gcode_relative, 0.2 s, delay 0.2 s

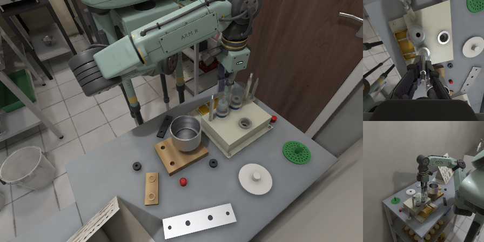R 529 82 185, 0 -1 -100, 98 -20 0, 9. Base. Camera 868 -249 609, -56 27 -78, 50 86 -6

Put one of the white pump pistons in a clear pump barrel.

G91 G1 X0.0 Y0.0 Z0.0 A0.0 B0.0 C0.0 S23.5
